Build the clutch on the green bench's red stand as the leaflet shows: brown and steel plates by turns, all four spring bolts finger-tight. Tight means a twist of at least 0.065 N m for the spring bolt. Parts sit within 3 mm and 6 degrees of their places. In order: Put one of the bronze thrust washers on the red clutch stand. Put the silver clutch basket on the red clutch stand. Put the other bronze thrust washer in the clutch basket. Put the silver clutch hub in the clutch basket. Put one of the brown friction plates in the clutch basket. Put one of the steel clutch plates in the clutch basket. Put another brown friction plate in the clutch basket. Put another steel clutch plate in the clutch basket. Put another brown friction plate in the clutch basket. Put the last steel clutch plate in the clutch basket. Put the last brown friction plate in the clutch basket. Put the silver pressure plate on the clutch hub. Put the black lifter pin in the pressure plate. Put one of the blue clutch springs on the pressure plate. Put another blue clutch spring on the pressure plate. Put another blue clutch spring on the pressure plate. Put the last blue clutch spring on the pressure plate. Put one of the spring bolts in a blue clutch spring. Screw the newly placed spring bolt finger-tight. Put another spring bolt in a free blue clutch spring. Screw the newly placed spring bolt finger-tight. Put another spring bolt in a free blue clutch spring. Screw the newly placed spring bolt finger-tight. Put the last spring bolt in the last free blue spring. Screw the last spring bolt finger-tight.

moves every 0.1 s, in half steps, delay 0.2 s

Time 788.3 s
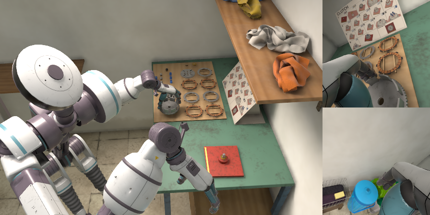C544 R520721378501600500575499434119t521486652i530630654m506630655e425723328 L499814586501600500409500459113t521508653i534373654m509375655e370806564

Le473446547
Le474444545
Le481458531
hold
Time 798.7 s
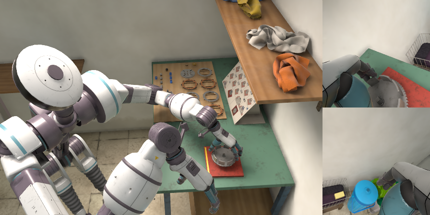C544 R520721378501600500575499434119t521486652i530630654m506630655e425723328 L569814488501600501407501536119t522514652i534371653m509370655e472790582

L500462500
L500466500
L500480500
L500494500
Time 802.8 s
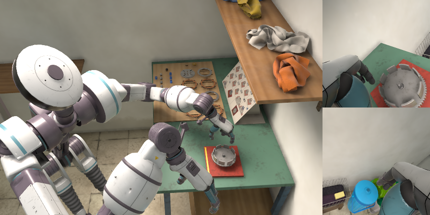C544 R520721378501600500575499434119t521486652i530630654m506630655e425723328 L567806508501600500404501526052t522490653i522388655m508446593e461790588

L488508613502466501500t501496490i502510486
L488508613502464501500t501496494i503509484
L485510614502464501500t500495498i500502501m500500499
L486508612503462499500t501491497i500503504m500500497
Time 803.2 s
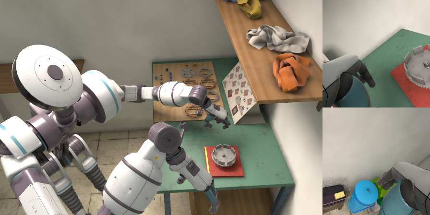C544 R520721378501600500575499434119t521486652i530630654m506630655e425723328 L565808531501600500400501505032t524477635i522403645m508446593e447794590

L486508612503460499500t500499499i501501496m500500499
L489510612502460501500t500502500i501501492m500500501
L489510612502460501500i501500493e470504500
L489508607502460501500t500499500i500500501m500500501
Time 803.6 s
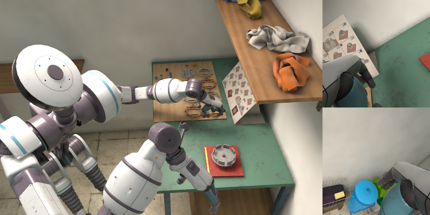C544 R520721378501600500575499434119t521486652i530630654m506630655e425723328 L562809554501600500402501479023t524471633i524408642m508446591e436798590

L487508606503460499500t500494499i500505501m500500497
L488508604503460499500t500500501i500500499m501500500
L488508604503460499500t500499500i500502498m500500499
L489508603502460501500t500497499i501506496m500500496
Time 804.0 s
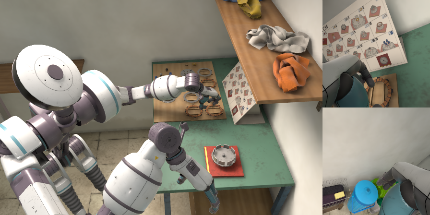C544 R520721378501600500575499434119t521486652i530630654m506630655e425723328 L559811576501600500412501453024t524472633i524409637m508446592e430799589

L489508603502460501500t500503500i500500499m500500501
L489508603502460501500i500498500m500500502e505498503
L489508603503460499500e509496505
L491506604503460499500e514496503
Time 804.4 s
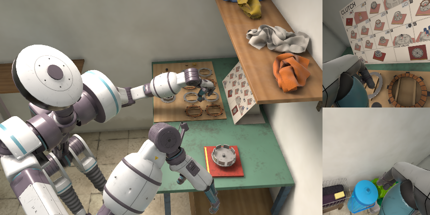C544 R520721378501600500575499434119t521486652i530630654m506630655e425723328 L557813598501600500428500430019t524470632i525414634m509446589e429800588

L491508604503460499500e520496501
L490508605502460501500e523492503
L489510607502460501500e526490507
L491506608503460499500e530486507
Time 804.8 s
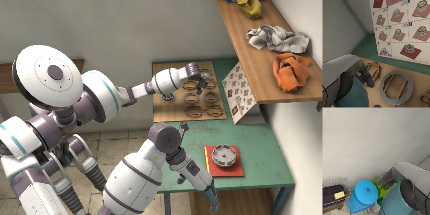C544 R520721378501600500575499434119t521486652i530630654m506630655e425723328 L554814619501600500450500413026t524474633i525410635m509446593e432800589

L489508612503460499500e534484509
L489508612503460499500e537480511
L488508613502462501500
L489508612502464501500
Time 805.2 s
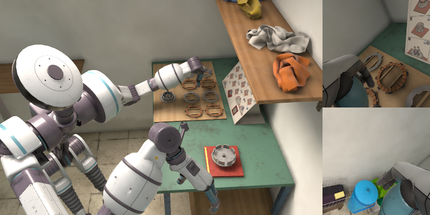C544 R520721378501600500575499434119t521486652i530630654m506630655e425723328 L552816642501600499476500403026t524474633i525410635m509446593e437797590

L491506613504466500500
L491508613504466500500
L488508613504468500500
L489508612503470499500
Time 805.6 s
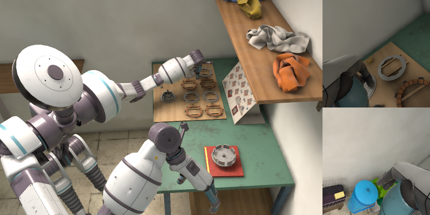C544 R520721378501600500575499434119t521486652i530630654m506630655e425723328 L549818665500600499501499400026t524474633i525410635m509446593e446792593

L490508610503474499500
L491506604504480500500
L492506593504486500500
L494506580504492500500
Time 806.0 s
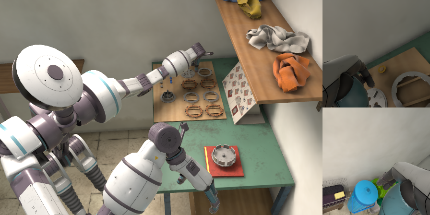C544 R520721378501600500575499434119t521486652i530630654m506630655e425723328 L546820688500600498522498403026t524474633i525410635m509446593e457782597

L495506570
L495508556
L498510542
L500512525503500499500
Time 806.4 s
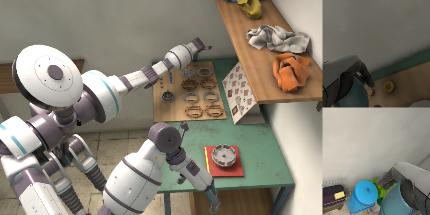C544 R520721378501600500575499434119t521486652i530630654m506630655e425723328 L544822705500600499529499404026t524474633i525410635m509446593e467769600

L501510512
L503506504
hold
hold
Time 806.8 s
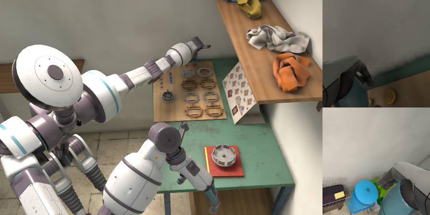C544 R520721378501600500575499434119t521486652i530630654m506630655e425723328 L544824711500600499529499404026t524474633i525410635m509446593e472763601

L500500500
hold
hold
L507504504
L515510506
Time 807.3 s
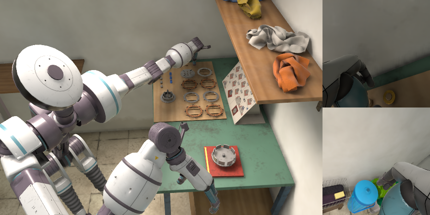C544 R520721378501600500575499434119t521486652i530630654m506630655e425723328 L544824711500600500529500404026t524474633i525410635m509446593e472763601

L521516507501500498500
L521520507
L518522505
L510516503
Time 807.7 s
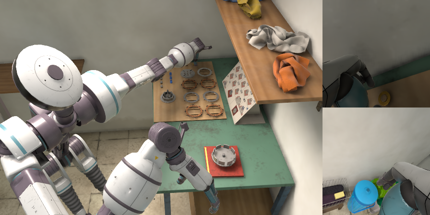C544 R520721378501600500575499434119t521486652i530630654m506630655e425723328 L547827713501600500529500404026t524474633i525410635m509446593e478759600

Le533464493
L498502504
hold
hold
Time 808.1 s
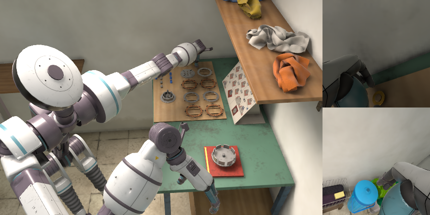C544 R520721378501600500575499434119t521486652i530630654m506630655e425723328 L548830713501600500529500404026t524474633i525410635m509446593e487749597

hold
hold
hold
L502502501498512499500
L504502502498524499500e425566522
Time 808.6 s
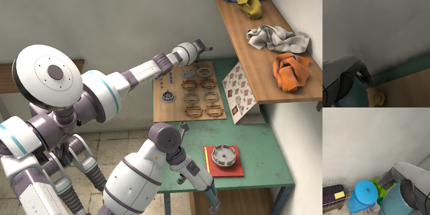C544 R520721378501600500575499434119t521486652i530630654m506630655e425723328 L548830714501600501529500404026t524474633i525410635m509446593e488748597

L496508503498530499500
L501506503499532497500
L502506501499528497500
L502506501499522497500
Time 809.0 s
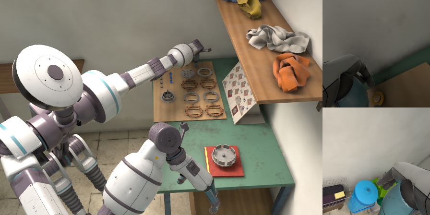C544 R520721378501600500575499434119t521486652i530630654m506630655e425723328 L549831714501600500511500401026t524474633i525410635m509446593e475759601

L502506501500514500500
L500506500
L500504500
hold
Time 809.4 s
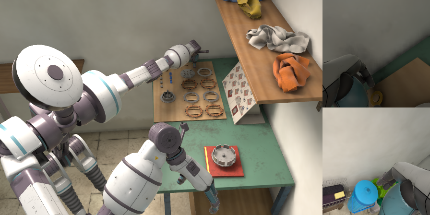C544 R520721378501600500575499434119t521486652i530630654m506630655e425723328 L549831714501600500500500400026t524474633i525410635m509446593e471762602

L500502500
Lt500499500
Lt500496500i500504500
Lt500492500i501507501
Lt500490500i501510501
Lt500490500i501511500
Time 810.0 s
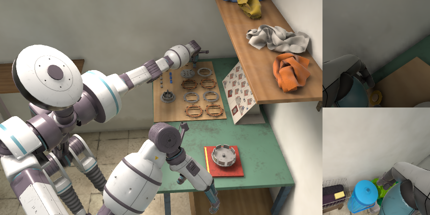C544 R520721378501600500575499434119t521486652i530630654m506630655e425723328 L549832714502600500500500400025t524473633i525410635m509446593e471762602

Lt500495500i500505500
Lt500505499i500501499
L499504502498500499500t500504499i500501499m500500499
Lt500502498i500503498m500501496
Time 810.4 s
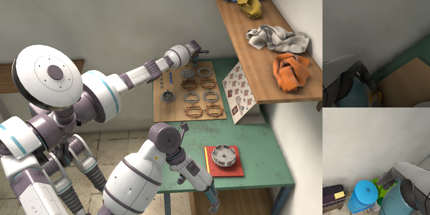C544 R520721378501600500575499434119t521486652i530630654m506630655e425723328 L549831713502600500500500400012t524465634i526421636m509446593e471762602

Lt501498499i501504499
Lm500500496
L500494500m500500496
L500492500t500498500i500503500m500500496
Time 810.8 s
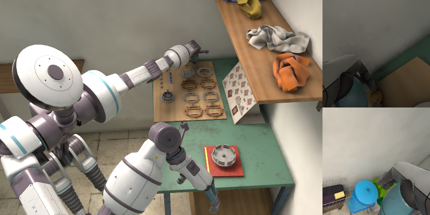C544 R520721378501600500575499434119t521486652i530630654m506630655e425723328 L549832714502600499500499400013t524468632i526423634m509446589e471762602

L500486500m500500496
L500484500t499498499i500504499m500500496
L500478500t500497499i501505498
L500476500m500499498
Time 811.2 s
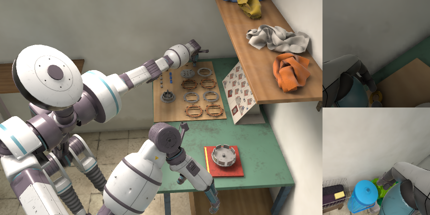C544 R520721378501600500575499434119t521486652i530630654m506630655e425723328 L549830714502600499500499400012t525467633i526423635m509446585e470762602

L500472500
L502468501
L500474500
hold
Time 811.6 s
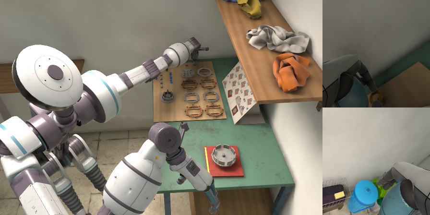C544 R520721378501600500575499434119t521486652i530630654m506630655e425723328 L549826714502600499500499400011t525466634i526423635m509445582e469762603

hold
hold
L503496490
L503492477
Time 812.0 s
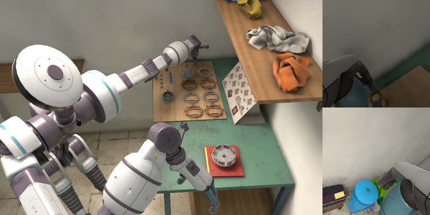C544 R520721378501600500575499434119t521486652i530630654m506630655e425723328 L549822714502600499500499400011t525466634i526423635m509445581e468761604

L504490454500502500500
L505492435500506500500
L510492413498510499500
L511492397497514501500
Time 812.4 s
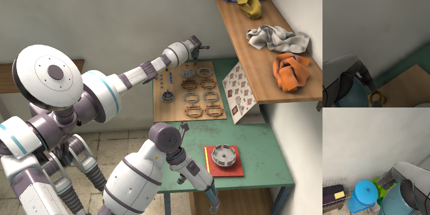C544 R520721378501600500575499434119t521486652i530630654m506630655e425723328 L550821709502600500499500400011t525466634i526423635m509445581e463766603

L511492388497520501500t499498498m500500499
L510492386496522500500
L511492384494524499500
L513492385494524499500e457536487
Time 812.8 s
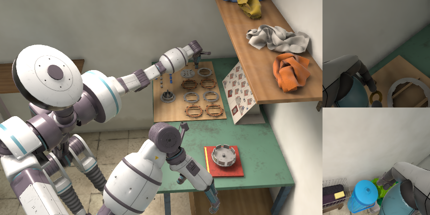C544 R520721378501600500575499434119t521486652i530630654m506630655e425723328 L552819689502600500490501401011t525466634i526423635m509445581e450780600

L513492385496526500500
L513492385495526502500
L513490385493528501500
L513490385494528499500
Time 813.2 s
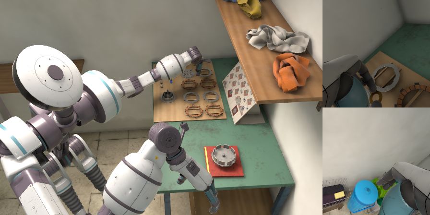C544 R520721378500600500575500434119t521486652i530630654m506630655e425724328 L554817666503600499473500404011t525466634i526423636m509445581e440788597

L513490385496530500500
L513492385496530500500e478514491
L513492385494530499500
L511492384493532501500
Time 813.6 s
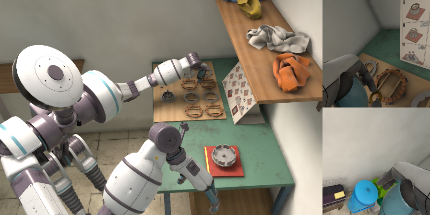C544 R520721378501600500575499434119t521486652i530630654m506630655e425723328 L557815639502600497453498412011t525466634i526423635m509445581e434794593

L513490385496532500500
L513490385496532500500
L513492385496532500500
L513492385496532500500e504502497
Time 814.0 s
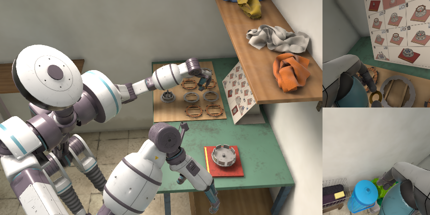C544 R520721378501600500575499434119t521486652i530630654m506630655e425723328 L559813618502600495437497422011t525466634i526423635m509445581e432796592

L513490385496532500500e507500499
L513490385494532499500e513500498
L514490383494532499500
L514490383496530500500
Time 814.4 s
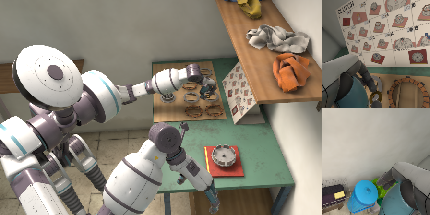C544 R520721378501600500575499434119t521486652i530630654m506630655e425723328 L561812595501600493422496438011t525466634i526423635m509445581e432797591

L515490386496530500500
L515492386496530500500
L514490383496530500500
L514490383496528500500t498498499
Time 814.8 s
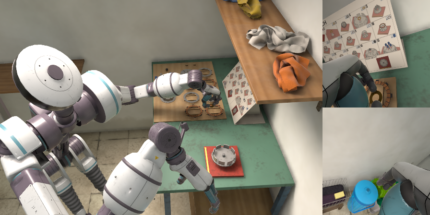C544 R520721378501600500575499434119t521486652i530630654m506630655e425723328 L563810571499600491410495456011t525466634i526423635m509445581e436798590

L514490383496526500500
L514490383496526500500e548492494
L514492383496526498500
L513492385496524498500
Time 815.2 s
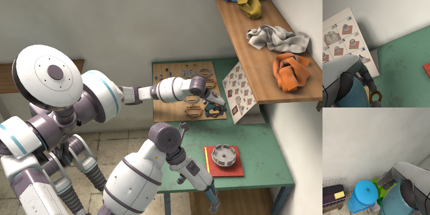C544 R520721378501600500575499434119t521486652i530630654m506630655e425723328 L566808547497599490403495475011t523466634i526423635m509445581e444798588

L513494385497522501500
L515494386497520501500
L514496392496516498500
L511500402496512498500
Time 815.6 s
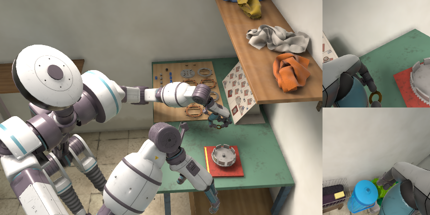C544 R520721378501600500575499434119t521486652i530630654m506630655e425723328 L568806524496599489401495491011t523466634i526423635m509445581e455796586

L509504414
L509510428
L506516445
L504520462
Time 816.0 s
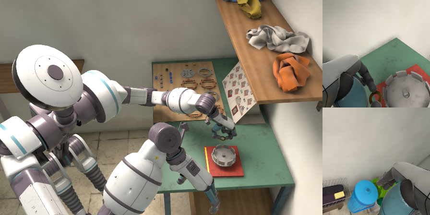C544 R520721378501600500575499434119t521486652i530630654m506630655e425723328 L570806503495599489400495500011t523466634i527423635m509445581e466795582

L501522480
L501518494
L500512500
hold
